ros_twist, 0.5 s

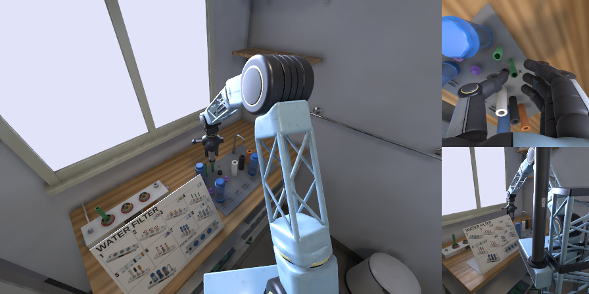R 748 174 956, 12 0 -99, 99 -2 12, 29, tips 0 -27 176, 30 25 178, 0 25 178, -30 25 178. Base. Camera 25 195 1637, 76 -8 -64, -10 -99 0

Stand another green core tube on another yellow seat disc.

twist: {linear: {x: 0.000, y: 0.000, z: -0.032}, angular: {x: 0.00, y: 0.00, z: 0.00}}
gripper: {position: 0.030}
thumb: {thumb_x: 0.000, thumb_y: 0.000, thumb_z: 0.000}
index: {index_x: 0.000, index_y: 0.000, index_z: 0.000}
middle: {middle_x: 0.000, middle_y: 0.000, middle_z: 0.000}
ring: {ring_x: 0.000, ring_y: 0.000, ring_z: 0.000}
cmd_vel: {linear: {x: 0.000, y: 0.000}, angular: {z: 0.000}}
